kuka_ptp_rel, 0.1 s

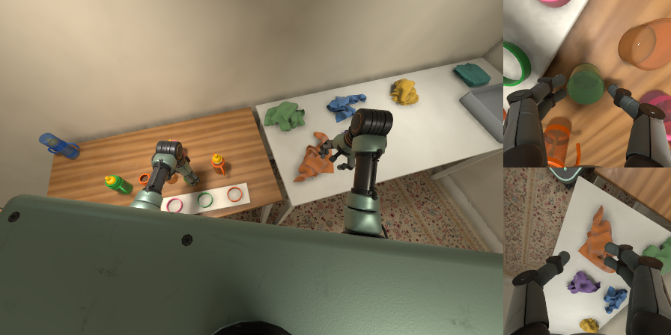R joints 9 3 106 4 -112 -49, 468 -245 248, 7 2 -100, 64 77 6, 51, tips 0 -35 145, 12 33 146, -12 34 146. L joints 2 13 76 13 -79 -129, 416 335 48, 0 0 -100, 58 82 0, 62, tips 0 40 145, 12 -39 146, -12 -39 146. Torso joints 930. Base. Camera 114 8 874, 42 5 -91, 12 -99 0

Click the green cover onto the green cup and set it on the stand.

R: GRIP(51.7)
L: PTP_REL {A1 0.15, A2 -0.07, A3 -0.55, A4 -0.05, A5 0.40, A6 -0.11}
L: GRIP(55.0)
L: SET_thumb({thumb_x 0.0, thumb_y 2.8, thumb_z 0.1})
L: SET_index({index_x 0.0, index_y -3.5, index_z 0.0})
L: SET_middle({middle_x 0.0, middle_y -3.1, middle_z 0.1})
